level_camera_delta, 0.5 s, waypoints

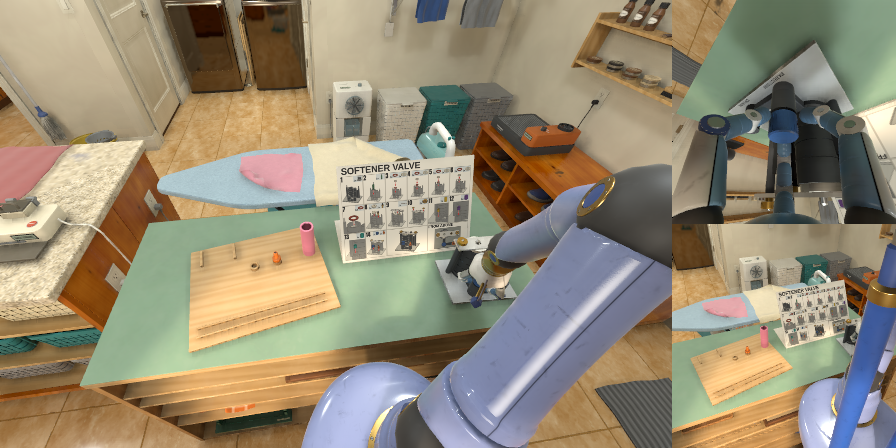R 391 670 436, 22 92 32, -45 -20 87, 39, tips 0 -26 146, 23 16 146, -25 14 146. Base. Camera 750, 0 72 69, 100 0 0

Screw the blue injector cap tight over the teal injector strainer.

R500496503502396501499t500500500i500500500m502500499 B500500500
